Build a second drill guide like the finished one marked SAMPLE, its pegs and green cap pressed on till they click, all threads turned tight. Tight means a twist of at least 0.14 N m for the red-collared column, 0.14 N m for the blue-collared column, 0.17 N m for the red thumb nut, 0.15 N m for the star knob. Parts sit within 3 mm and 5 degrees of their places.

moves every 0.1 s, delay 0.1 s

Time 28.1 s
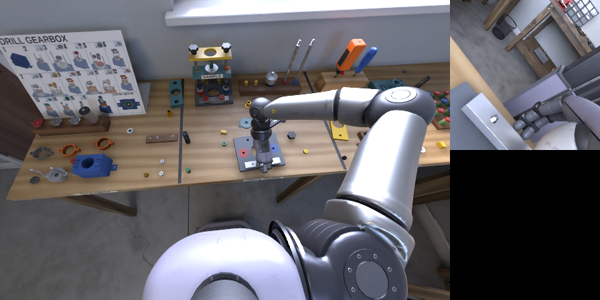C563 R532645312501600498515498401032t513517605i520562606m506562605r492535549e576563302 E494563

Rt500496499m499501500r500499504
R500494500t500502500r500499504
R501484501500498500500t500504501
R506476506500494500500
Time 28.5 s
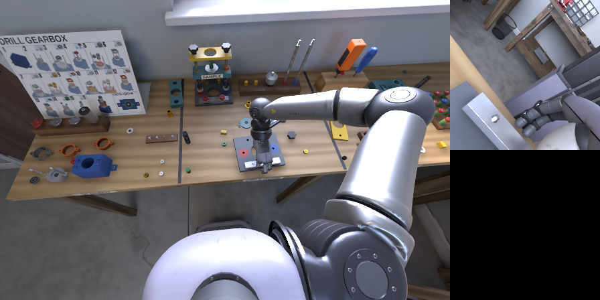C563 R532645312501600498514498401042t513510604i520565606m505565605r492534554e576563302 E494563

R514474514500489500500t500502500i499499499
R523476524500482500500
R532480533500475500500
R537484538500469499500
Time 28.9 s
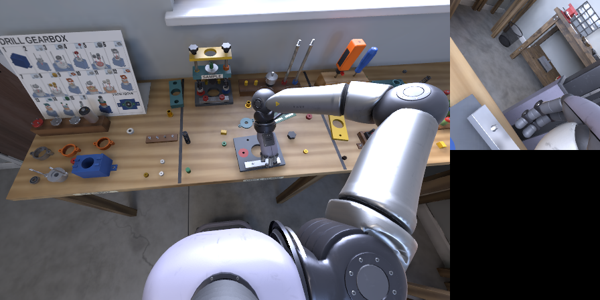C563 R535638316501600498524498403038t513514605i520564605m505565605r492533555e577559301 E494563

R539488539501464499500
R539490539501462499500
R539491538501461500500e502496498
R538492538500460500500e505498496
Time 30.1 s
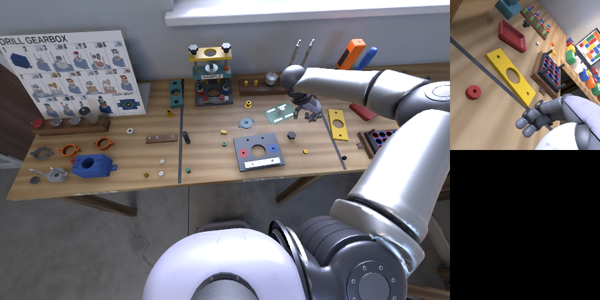C563 R572631353500600500600500492038t513514604i519564605m505565605r492533555e582555295 E494563

R538504538501470500500
R531511531501477499500
R521518521501484499500
R511519512500490500500
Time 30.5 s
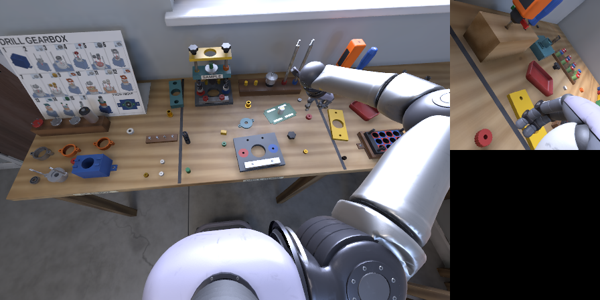C563 R584632365500600500596500526038t513514604i519564605m505565605r492533555e584556294 E494563

R504514505
hold
hold
hold
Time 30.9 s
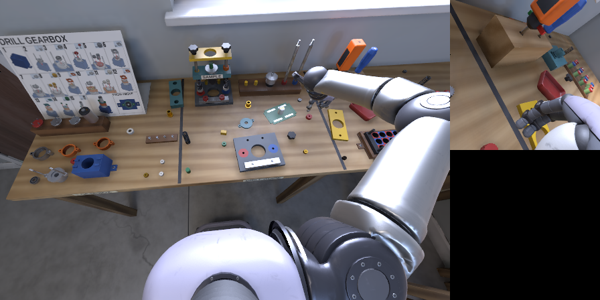C563 R587637369500600499594500535038t513514604i519564605m505565605r492533555e584559295 E494563

hold
R500507499
R500516498
R501525498
R501529497501500500500
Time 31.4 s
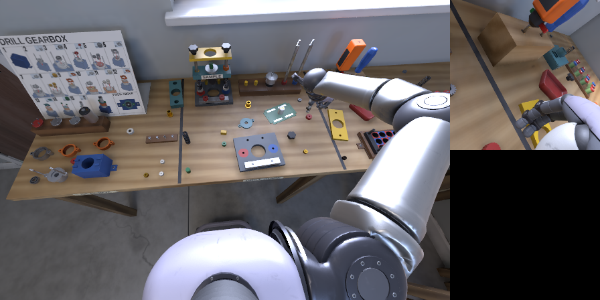C563 R588639369500600499594500535038t513514604i519564605m505565605r492533555e583560295 E494563

R501527498
R500521498
R499513499
hold
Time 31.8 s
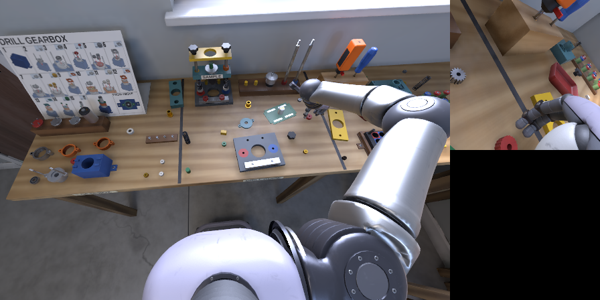C563 R588648368500600500594500535038t513514604i519564605m505565605r492533555e582563297 E494563

hold
hold
hold
Rt500505500i500496500m500495500
hold
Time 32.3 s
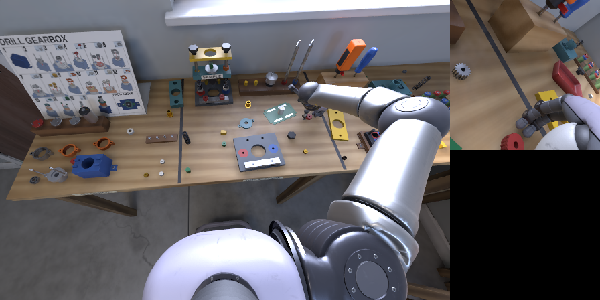C563 R588649368500600500594500535038t513514604i519564605m505565605r492533555e581564297 E494563

Ri500496500m500495500
Rt500504500i500496500m500495500
Rt500504500i500496500m500495500
Rt500504500m500495500
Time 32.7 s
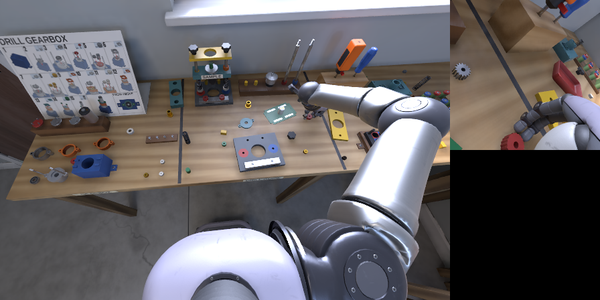C563 R588649368500600500594500535027t513519605i519559605m505558605r492533555e582564297 E494563

Rt500504500i500496500m500495500
Rt500504500i500496500m500495500
Rt500504500m500495500
Rt500499500i500496501m500499500
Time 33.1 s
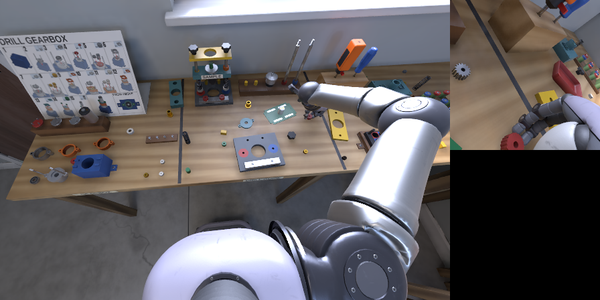C563 R588649368500600500594500535019t513522605i520555605m505553606r492533555e582564297 E494563

Rt500504499i500499500m500498499
Rt500507498i500499499m500498498r500500498
R499496499
R499489499t500508498i500497499m500496499r500500497
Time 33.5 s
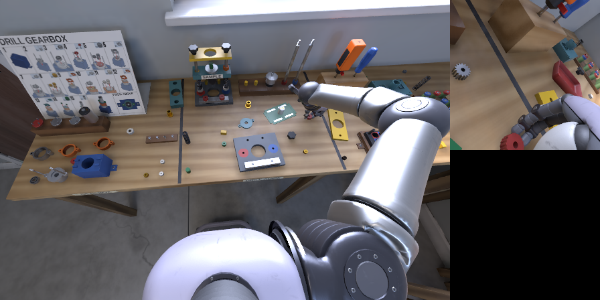C563 R588649368500600500594500535018t513523604i520554605m505552605r492533555e582564297 E494563

R499485499
R499488499r500500498
Rr500500498
hold
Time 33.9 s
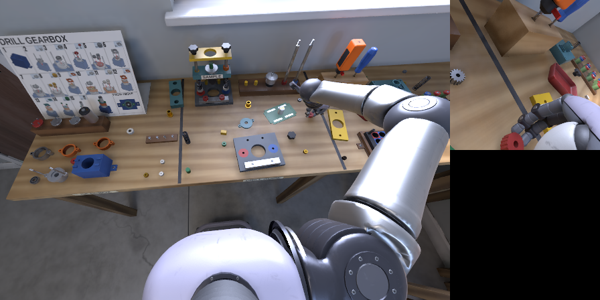C563 R588646368500600500594500535017t513524604i520554605m505552606r492533552e582563297 E494563

hold
Rt501507499r500501499
hold
B498504500
B493515499
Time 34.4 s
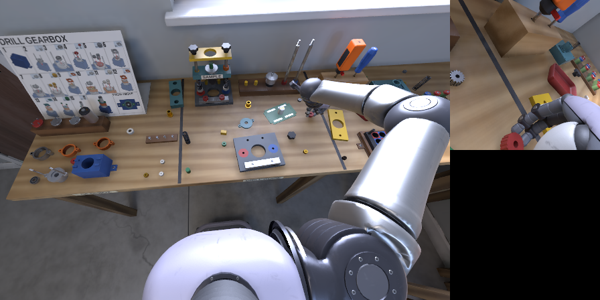C563 R588646368500600500594500535017t513524605i520554605m505552606r492534550e582562296 E494563

B486529498
B482539497
B481540497
R499498498500500499500 B485532498
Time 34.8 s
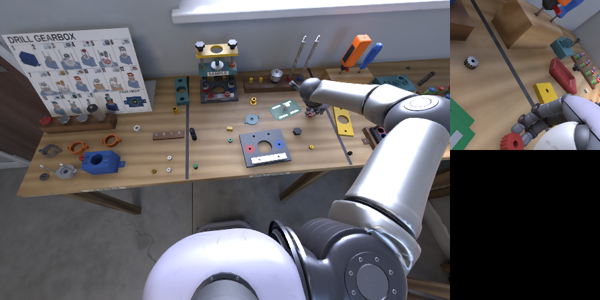C563 R587646368500600500594500535017t513524605i520554605m505552606r492534550e582562296 E494563

B492517499
hold
hold
hold
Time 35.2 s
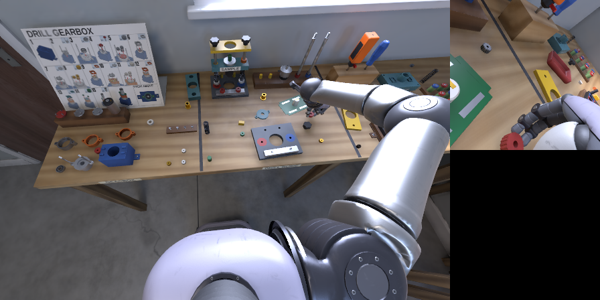C563 R589645368501600500594499535017t513524605i520554605m505552606r492534550e584562297 E494563

hold
hold
R498498499
hold
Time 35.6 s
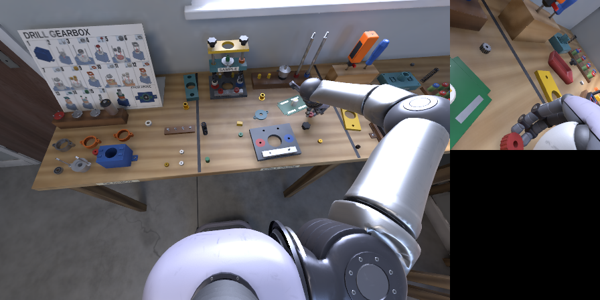C563 R588646368500600500594499535017t513524605i520554605m505552606r492534550e583562297 E494563

hold
hold
hold
R496489496500496500500
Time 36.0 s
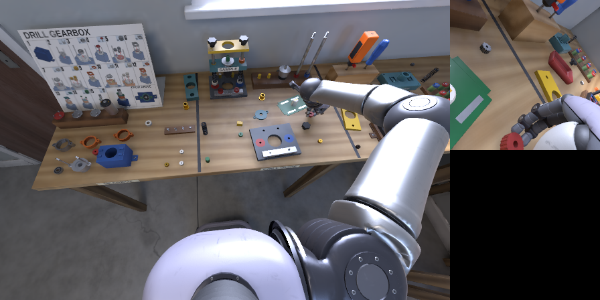C563 R588646368500600500594500535017t513524605i520554605m505552606r492534550e582562296 E494563

R492480492500490500500
R483473483500482500500
R474472475500475500500
R467475468500468500500
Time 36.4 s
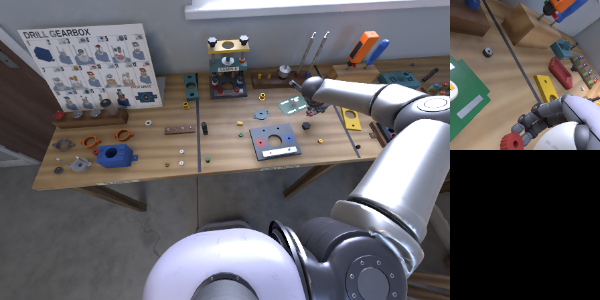C563 R586641366500600500590500543017t513524605i520554605m505552606r492534550e585559293 E494563

R462479465500464500500
R461484464500461500500
R461488465500460500500
R461491465500459500500
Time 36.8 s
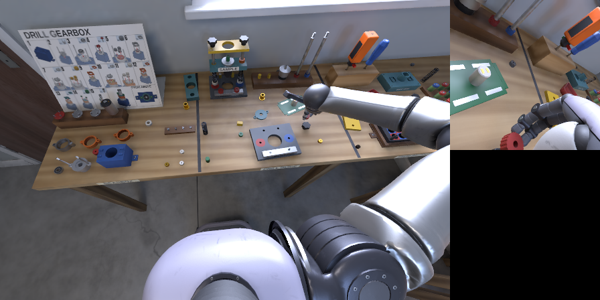C563 R576634356501600500569499572017t513524605i520554605m505552606r492534550e595557281 E494563

R461492466500458500500
R462493465500458500500
R462494466500458500500
R461495465500458500500
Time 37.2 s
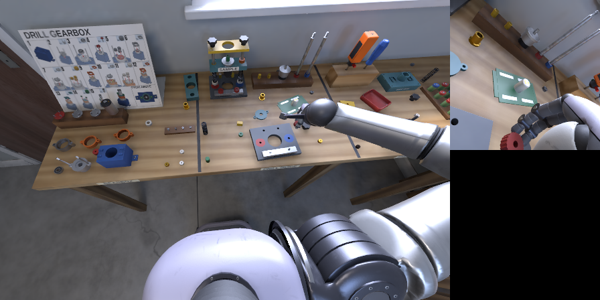C563 R564632345501600500530500595017t513524605i520554605m505552606r492534550e602562268 E494563

R460496465500459500500t502507498i499496499r500501499
R459497463500460500500
R459500463500463500500
R462504465500468500500
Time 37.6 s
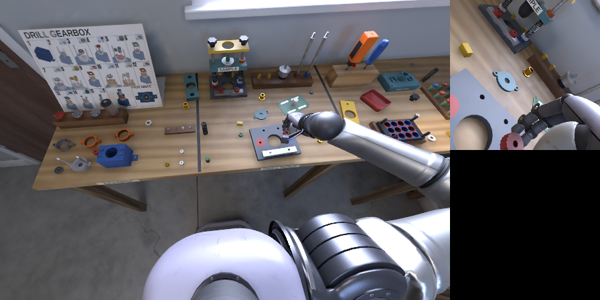C563 R552631334501600500485500599017t514524605i520554605m505552606r492535549e605572257 E494563

R468509470499475500500
R477517479499483500500
R486523488499489500500
R493520494
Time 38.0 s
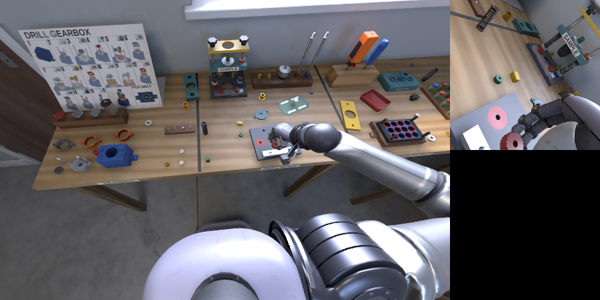C563 R541633324501600500456500590017t514524604i520554605m505552606r492535549e606576253 E494563

Rt499507499
hold
hold
hold
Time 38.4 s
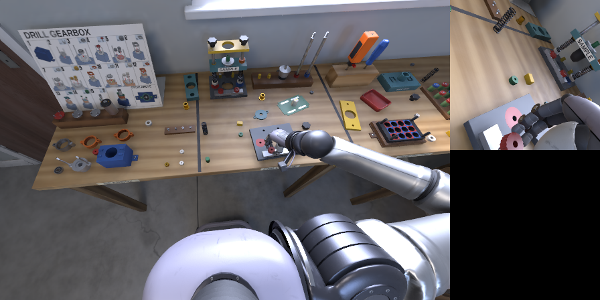C563 R540638323500600500452500588017t514523605i520554605m505552606r492535549e606574255 E494563

hold
hold
R499500501
R498500502
hold
